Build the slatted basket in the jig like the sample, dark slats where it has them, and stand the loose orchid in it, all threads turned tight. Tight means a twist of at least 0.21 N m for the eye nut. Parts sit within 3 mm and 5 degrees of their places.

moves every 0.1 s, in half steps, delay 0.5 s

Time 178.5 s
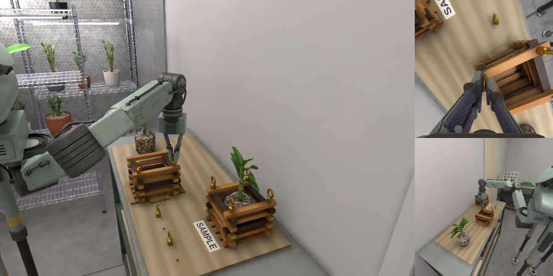C524 R471618467500600500400500507005e428575390

R499500502500438500500
R500500500500414500500e523536500
R500500500500394500500
R500500500500382500500e528546504
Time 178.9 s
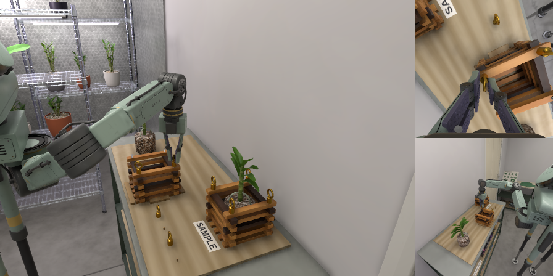C524 R472618467500600500400500504018e428575390

R499500502500374500500e522534504
R498502499500374500500e510516502
R498500499498372499500e502500501
R500500500498374499500e503504503
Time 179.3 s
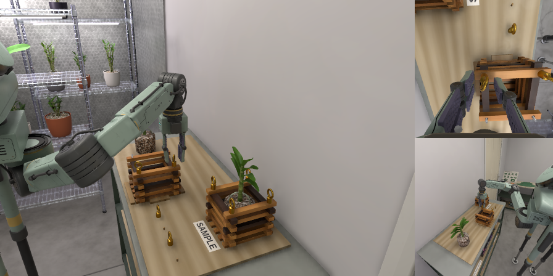C524 R471617467500600500410500457036e432580390

R500500500500372500500e499498502
R500500500500374500500e496494499
R498500499500376500500e500498500
R498500499500374500500e498498499
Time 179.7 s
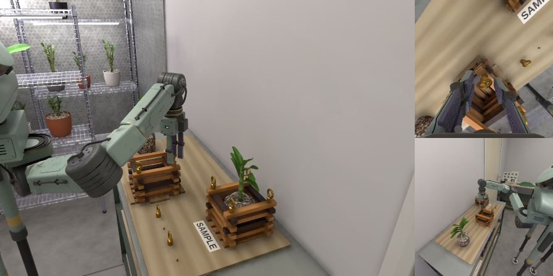C524 R471618467500600500474500403036e436587390

R500502500500374500500e502504501
R501500498500374500500e500500500
R500500500500376500500e500500500
R500500500500372500500e500500500
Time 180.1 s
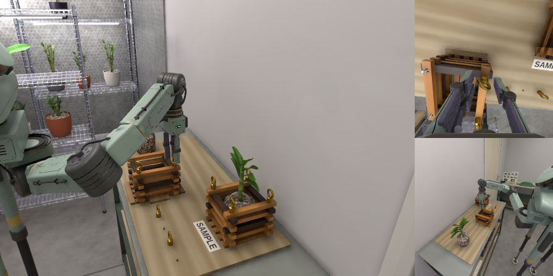C524 R471617467500600500560500420036e436587390

R500500500500374500500e500500500
R500500500500374500500e500500500
R501500498500376500500e498498499
R501500498500374500500e496496499
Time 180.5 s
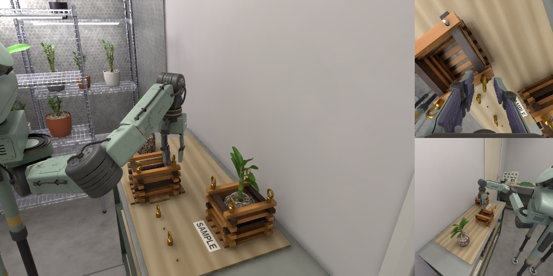C524 R471618467500600500600500496036e436587390

R500500500500376500500e503506499
R502500501500374500500e500500500
R502500501500374500500e502502501
R500500500500378500500e498498499
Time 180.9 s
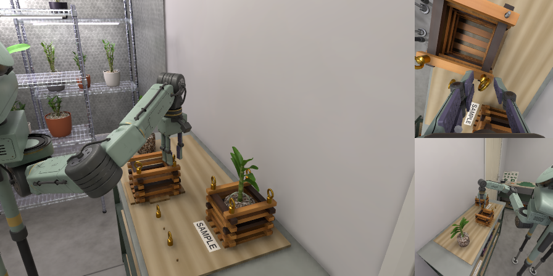C524 R471618467500600500566500575036e436587390

R500500500500392500500e506512500
R500500500500416500500
R500500500500450500500e508516501
R500500500500482500500
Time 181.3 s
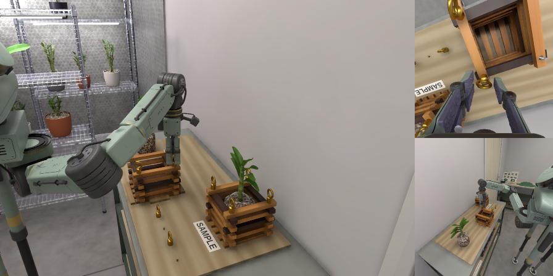C524 R471618467500600500484500599036e436587390

hold
R500500500500500500500
R502500501500500500464
R500500500500504500500
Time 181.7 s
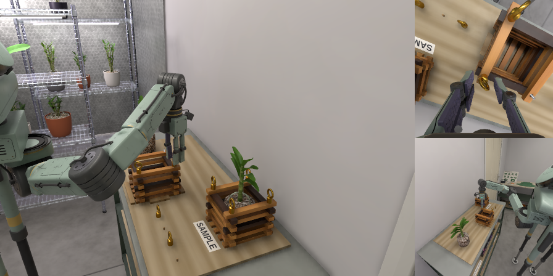C524 R471618467500600500424500565036e437590390

R500500500500510500500
R500500500500522500500
R500500500500534500500
R500500500500556500500e485476494
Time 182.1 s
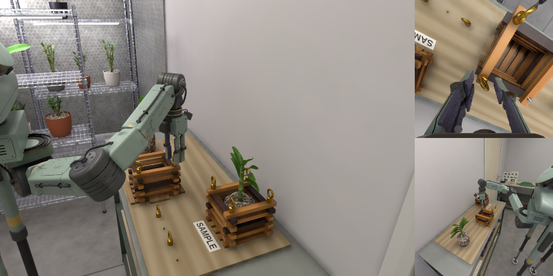C524 R471618467500600500422500563036e437590390

R500500500500578500500
R500500500500602500500e472454496
R500500500500616500500
R498500499500624500500e479466499
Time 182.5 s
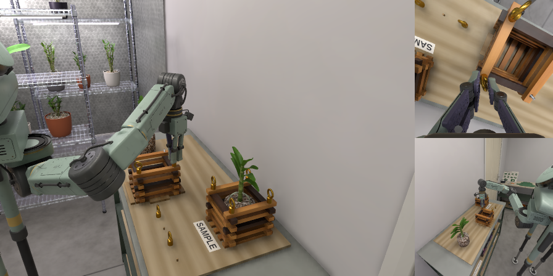C524 R471618467500600500429500570010e437589390

R498500499500624500500e491484501
R497500501500626500500e496494500
R497500501500624500500e504504501
R497500501500624500500e499496502
